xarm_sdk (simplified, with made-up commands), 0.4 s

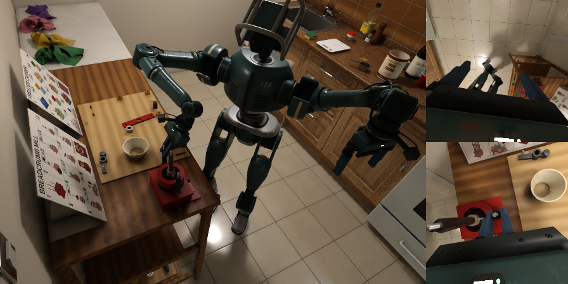R 488 -173 176, 42 -30 -86, -56 -83 1, 17. L 438 432 433, 0 1 -100, 72 -69 0, 110. Base. Camera 1095 266 989, -66 -27 -71, -47 88 10
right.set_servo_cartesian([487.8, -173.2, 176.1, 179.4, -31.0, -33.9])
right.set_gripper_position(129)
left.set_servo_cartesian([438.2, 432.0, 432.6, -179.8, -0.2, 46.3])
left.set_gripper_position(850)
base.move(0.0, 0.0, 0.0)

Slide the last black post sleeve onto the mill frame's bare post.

right.set_servo_cartesian([487.0, -173.6, 175.1, 179.0, -30.7, -33.8])
right.set_gripper_position(214)
left.set_servo_cartesian([437.9, 432.0, 432.8, -179.8, -0.3, 46.3])
